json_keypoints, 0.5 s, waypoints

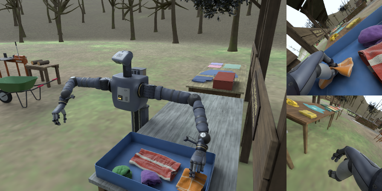R 516 -284 962, 8 26 -96, 100 1 9, 34, tips 15 22 124, 24 71 125, 6 71 125, -10 40 66, -22 39 60. L 443 688 859, 40 2 -92, -91 -5 -40, 0, tips 12 -40 125, 24 -49 125, 6 -53 125, -10 -42 56, -22 -42 51. Base. Camera 1266 896 1616, -80 -49 -34, -52 86 -2
{"right": {"points": [506.0, -314.7, 1077.7, 488.9, -284.1, 959.7, 543.2, -283.7, 964.6], "thumb": [15.0, 22.0, 124.3], "index": [23.9, 71.5, 125.3], "middle": [6.1, 71.5, 125.2], "ring": [-9.8, 39.9, 66.0], "little": [-21.6, 39.3, 59.5]}, "left": {"points": [394.4, 685.3, 968.4, 433.5, 687.5, 854.5, 451.8, 688.6, 862.5], "thumb": [12.3, -40.2, 124.6], "index": [24.0, -48.8, 125.3], "middle": [5.6, -53.2, 125.0], "ring": [-9.6, -42.5, 56.1], "little": [-21.8, -41.7, 51.0]}, "base": [0.0, 0.0, 0.000]}

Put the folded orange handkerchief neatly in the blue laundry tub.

{"right": {"points": [505.9, -315.0, 1077.7, 488.7, -284.4, 959.7, 543.2, -284.0, 964.6], "thumb": [15.3, 21.4, 124.6], "index": [23.9, 71.3, 125.3], "middle": [6.1, 71.4, 125.2], "ring": [-9.8, 39.8, 66.0], "little": [-21.5, 39.3, 59.5]}, "left": {"points": [370.6, 680.5, 954.2, 397.1, 682.0, 836.8, 416.1, 683.1, 842.8], "thumb": [20.1, -79.5, 102.4], "index": [17.6, -30.0, 116.0], "middle": [4.4, -35.2, 114.8], "ring": [-10.2, -42.1, 56.2], "little": [-21.2, -40.9, 51.6]}}
